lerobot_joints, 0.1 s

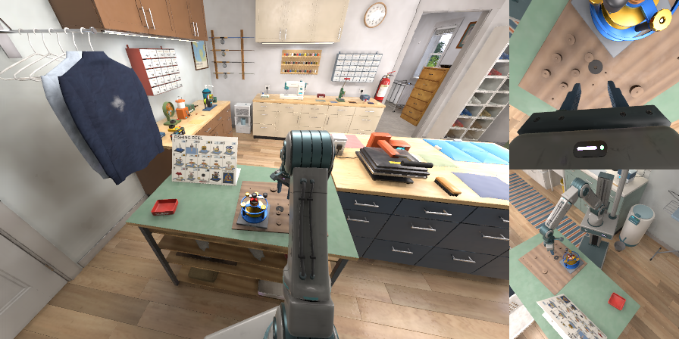R joints 21 33 -3 93 3 54 -141, 570 -214 957, -1 1 -100, 91 43 0, 50. Torso joints 509. Base. Camera 23 123 1540, 78 -26 -57, -31 -95 0
{"j1.pos": 21.0, "j2.pos": 32.8, "j3.pos": -3.3, "j4.pos": 92.9, "j5.pos": 2.8, "j6.pos": 54.3, "j7.pos": -140.6, "grip.pos": 46, "t1.pos": 508.7, "forward.pos": 0.0, "left.pos": 0.0, "turn_left.pos": 0.0}

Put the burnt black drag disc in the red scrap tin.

{"j1.pos": 20.9, "j2.pos": 32.9, "j3.pos": -3.3, "j4.pos": 93.2, "j5.pos": 2.8, "j6.pos": 53.9, "j7.pos": -140.4, "grip.pos": 46, "t1.pos": 508.7, "forward.pos": 0.0, "left.pos": 0.0, "turn_left.pos": 0.0}
